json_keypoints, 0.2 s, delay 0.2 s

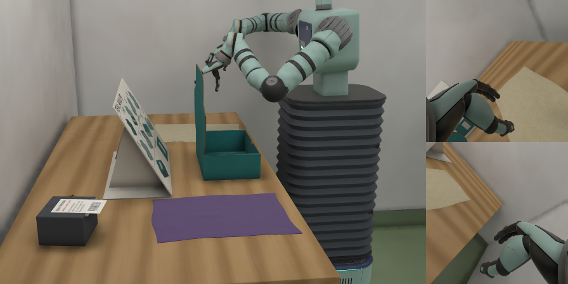R 410 -284 197, 0 1 -100, 100 0 0, 51, tips 13 10 105, 18 72 106, 3 75 105. L 487 81 181, 0 0 -100, -100 0 0, 52, tips 13 -9 105, 18 -72 106, 4 -75 105. Base. Camera 677 2081 600, -10 -95 -30, -99 10 0
{"right": {"points": [410.8, -285.0, 317.0, 374.7, -284.1, 197.1, 445.8, -284.2, 196.8], "thumb": [12.7, 9.8, 104.9], "index": [17.7, 72.0, 105.7], "middle": [3.4, 75.0, 105.3]}, "left": {"points": [486.7, 81.1, 301.0, 450.9, 81.2, 180.9, 522.7, 81.2, 181.0], "thumb": [12.9, -9.1, 104.9], "index": [17.6, -72.1, 105.7], "middle": [3.5, -74.9, 105.3]}, "base": [0.0, 0.0, 0.000]}

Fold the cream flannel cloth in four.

{"right": {"points": [433.0, -185.4, 300.0, 395.7, -185.1, 180.0, 469.9, -185.0, 179.9], "thumb": [12.7, 5.8, 104.9], "index": [17.7, 73.0, 105.7], "middle": [3.4, 73.0, 105.3]}, "left": {"points": [478.1, 114.8, 289.5, 440.9, 115.0, 169.6, 514.9, 115.0, 169.4], "thumb": [12.9, -6.1, 104.9], "index": [17.6, -73.1, 105.7], "middle": [3.5, -73.0, 105.2]}, "base": [0.0, -0.1, 0.000]}
